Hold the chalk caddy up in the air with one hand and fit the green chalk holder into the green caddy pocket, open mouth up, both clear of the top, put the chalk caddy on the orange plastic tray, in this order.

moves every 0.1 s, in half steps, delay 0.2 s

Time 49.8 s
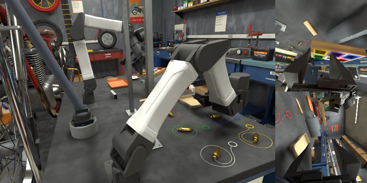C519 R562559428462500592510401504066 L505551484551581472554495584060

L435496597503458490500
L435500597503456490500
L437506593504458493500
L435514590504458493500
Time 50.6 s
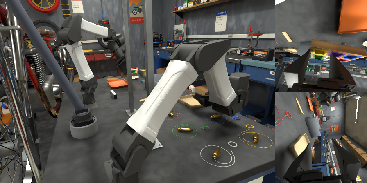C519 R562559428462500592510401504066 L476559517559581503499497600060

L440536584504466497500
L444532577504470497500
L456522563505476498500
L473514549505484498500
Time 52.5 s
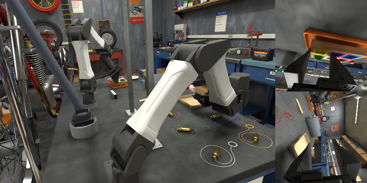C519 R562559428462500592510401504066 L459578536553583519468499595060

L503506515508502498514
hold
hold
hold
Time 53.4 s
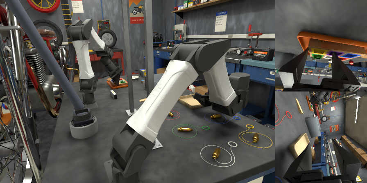C519 R562559428462500592510401504066 L459580537554582522468496595074

L494438490
L489430483
L486434472
L489452471
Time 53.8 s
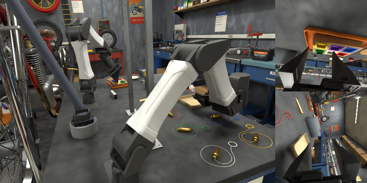C519 R562559428462500592510401504066 L458570535554582521468496595074

L493466480
L496482491
hold
hold
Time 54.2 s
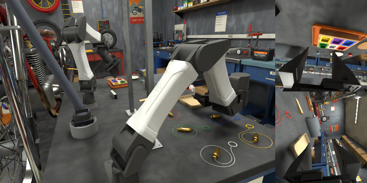C519 R562559428462500592510401504066 L456564530553582521468496595074

hold
hold
hold
hold
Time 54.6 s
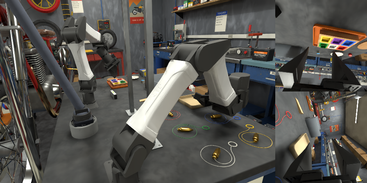C519 R562559428462500592510401504066 L456564530553582521468497595074

hold
hold
hold
hold
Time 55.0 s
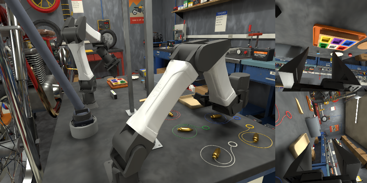C519 R562559428462500592510401504066 L456564530553582521468497595074

done
